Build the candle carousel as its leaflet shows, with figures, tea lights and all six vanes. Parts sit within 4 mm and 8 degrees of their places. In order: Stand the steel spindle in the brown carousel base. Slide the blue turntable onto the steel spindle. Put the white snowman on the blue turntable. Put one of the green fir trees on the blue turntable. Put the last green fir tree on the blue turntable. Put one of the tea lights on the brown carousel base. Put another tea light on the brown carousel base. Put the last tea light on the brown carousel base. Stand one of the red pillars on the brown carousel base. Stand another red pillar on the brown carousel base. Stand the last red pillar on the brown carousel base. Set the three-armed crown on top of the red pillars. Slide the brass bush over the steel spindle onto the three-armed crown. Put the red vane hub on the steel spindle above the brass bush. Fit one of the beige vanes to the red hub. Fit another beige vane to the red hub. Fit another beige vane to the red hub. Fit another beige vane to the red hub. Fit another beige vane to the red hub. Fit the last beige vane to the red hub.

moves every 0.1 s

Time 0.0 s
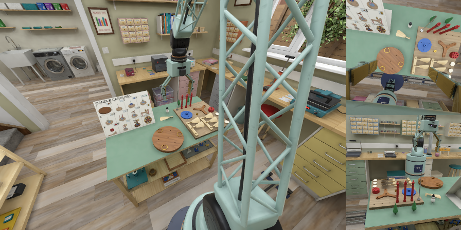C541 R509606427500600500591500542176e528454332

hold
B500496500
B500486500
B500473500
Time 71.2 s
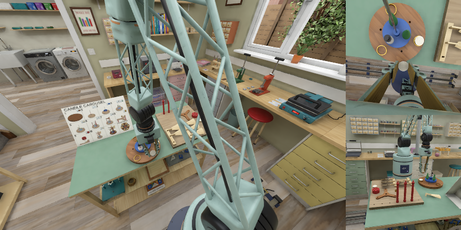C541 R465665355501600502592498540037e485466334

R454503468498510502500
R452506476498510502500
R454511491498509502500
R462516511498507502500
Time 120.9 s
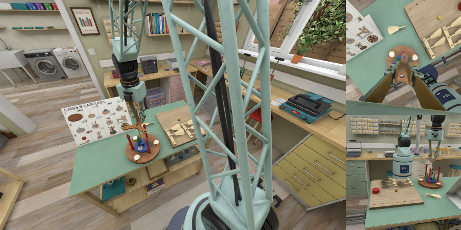C541 R448624390500600500597500477025e499456323

R500519500
R500523500
R500521500
R500517500
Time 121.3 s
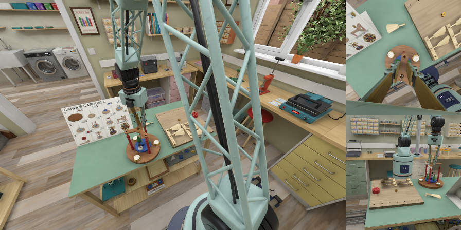C541 R448633390500600500597500477025e496459328

R500510500
R500507500
R500505499
R500505499
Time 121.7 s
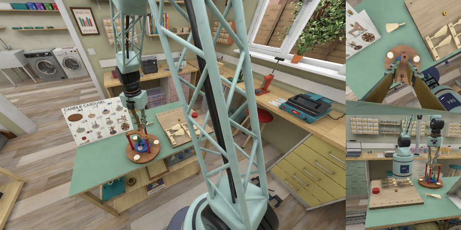C541 R448637390500600500597500477025e494461330

R500506500
R500506501
R500507501
R500506500
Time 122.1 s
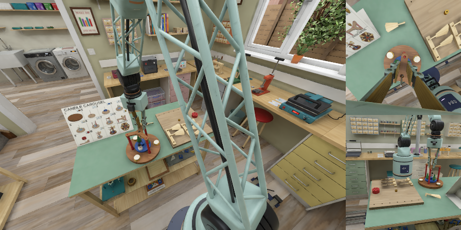C541 R448639390500600500597500477025e493462332

R500504500
hold
hold
R500500500500500500517
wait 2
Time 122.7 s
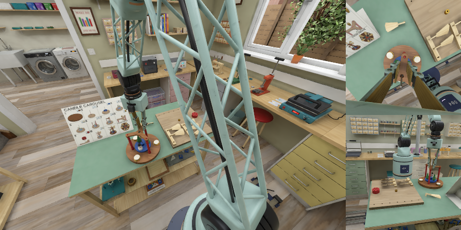C541 R448640390500600500597500477027e492462332

hold
hold
hold
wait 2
R502494505
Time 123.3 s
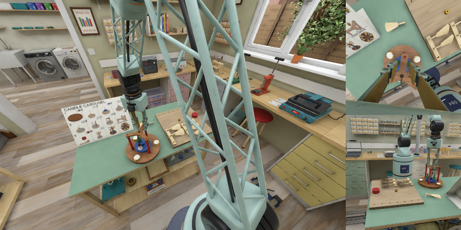C541 R448640390500600500597500477042e492462332

R503486511
R508476522
R513472532
R524477541500501499500
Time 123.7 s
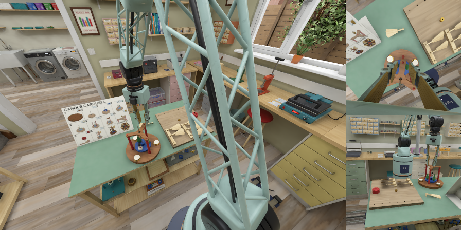C541 R452631399500600500597500477042e498460332

R533490545
R539508544
R543522539501501500500
R544531535
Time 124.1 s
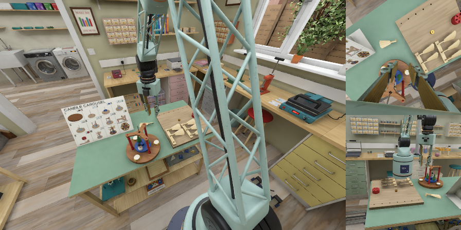C541 R467632416499600499597501476042e505464343

R545535532
R544536531
R544536531502501498500
R544535531
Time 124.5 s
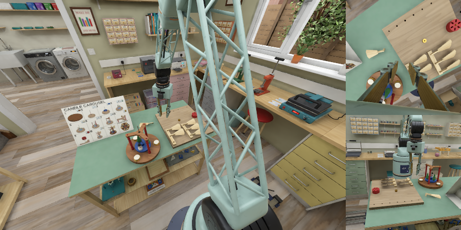C541 R486647430499600499597501475042e511472359

R545536532502501499500
R545536532502501499500
R543535531
R539532528
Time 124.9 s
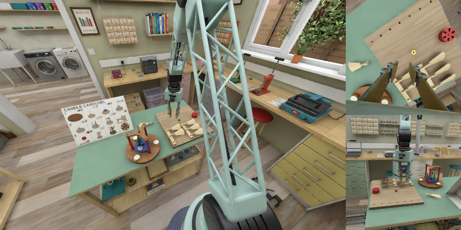C541 R504662443499600499597501474042e520483375

R534527524502501498500
R524519517
R515512510
R507506504
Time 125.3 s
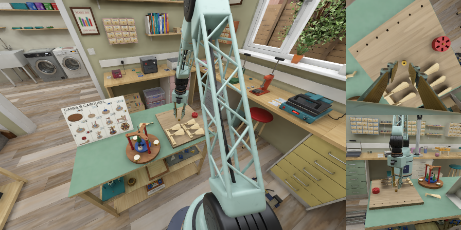C541 R515670451499600499596500473042e526490383

hold
R500501500
hold
R500500500500500500500
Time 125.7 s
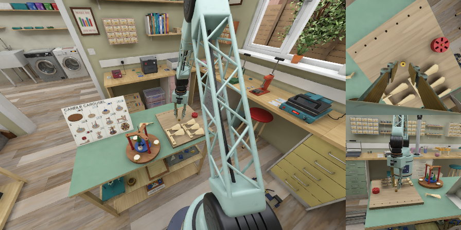C541 R516671451500600500596500473042e525490383

hold
hold
R500504500
R499509499
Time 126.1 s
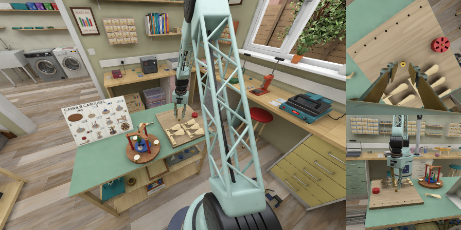C541 R516672451500600500596500473042e525490384

R499514499
R499516500
R500514500
R500509500
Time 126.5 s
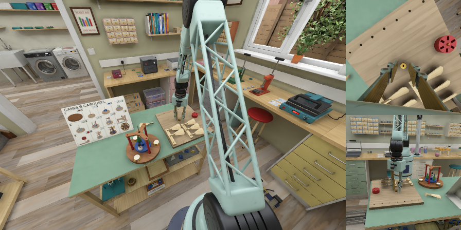C541 R516678451500600500596500473042e525494387

R500504500
hold
hold
R500500499500500500470
hold
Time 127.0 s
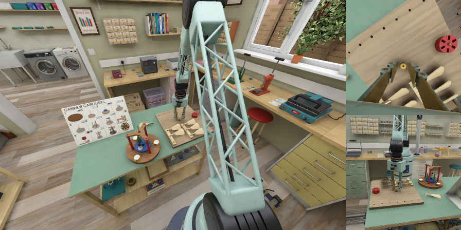C541 R516678451500600500596500473042e525495388

R500500500
hold
hold
hold
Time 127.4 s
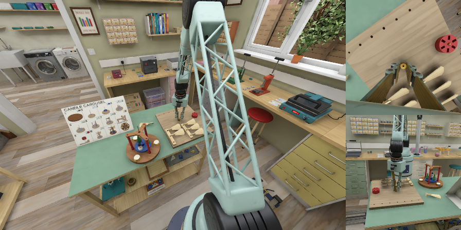C541 R516678451500600500596500473021e525495388

hold
hold
R500491500
R499481499
R493468494
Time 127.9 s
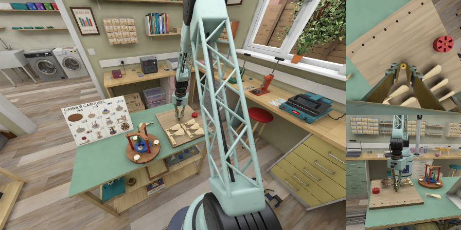C541 R515673450500600500596500473021e525492385

R485461488
R473459477
R464462470
R459464465
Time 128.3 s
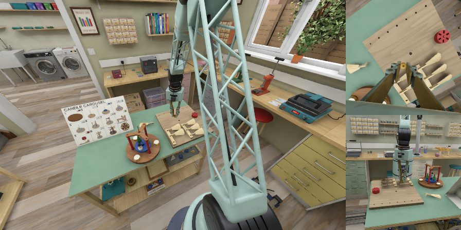C541 R503656440501600502596500473021e520480371

R458463465
R458463465
R458464465
R459464465
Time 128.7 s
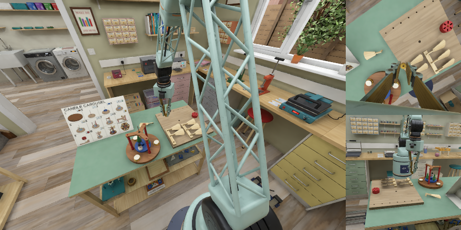C541 R485641426501600502596500473021e512468353

R459464465
R458464465
R458464465
R458464464
